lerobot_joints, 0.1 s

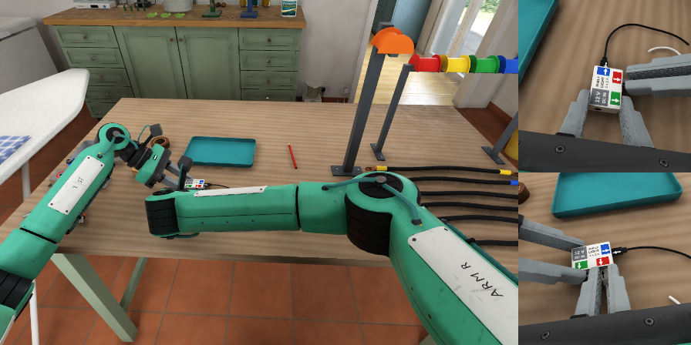R joints 80 -18 -104 72 -155 78 98, 622 276 24, 83 11 -55, 14 -99 1, 9. L joints 36 41 -19 82 -88 88 -65, 650 317 20, 12 -74 -66, -99 -16 0, 35. Torso joints 539. Camera 139 19 539, 75 14 -65, 18 -98 0
{"right_j1.pos": 79.8, "right_j2.pos": -17.7, "right_j3.pos": -104.0, "right_j4.pos": 72.3, "right_j5.pos": -154.6, "right_j6.pos": 78.2, "right_j7.pos": 97.7, "right_grip.pos": 8, "left_j1.pos": 36.4, "left_j2.pos": 41.5, "left_j3.pos": -19.2, "left_j4.pos": 81.9, "left_j5.pos": -88.0, "left_j6.pos": 88.2, "left_j7.pos": -65.5, "left_grip.pos": 31, "t1.pos": 539.0}

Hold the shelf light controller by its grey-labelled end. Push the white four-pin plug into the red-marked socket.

{"right_j1.pos": 79.6, "right_j2.pos": -17.6, "right_j3.pos": -104.1, "right_j4.pos": 72.6, "right_j5.pos": -155.2, "right_j6.pos": 78.1, "right_j7.pos": 98.3, "right_grip.pos": 22, "left_j1.pos": 36.4, "left_j2.pos": 41.5, "left_j3.pos": -19.3, "left_j4.pos": 81.9, "left_j5.pos": -88.0, "left_j6.pos": 88.3, "left_j7.pos": -65.5, "left_grip.pos": 22, "t1.pos": 539.0}
